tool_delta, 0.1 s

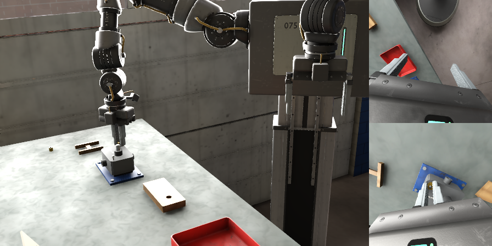R -240 537 1284, 0 100 0, 90 0 -44, 12. L 288 318 907, 0 100 0, 97 0 -22, 110. Base. Camera 619, -2 35 94, 100 4 0

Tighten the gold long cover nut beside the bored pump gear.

R500500500500500501515 B500500500
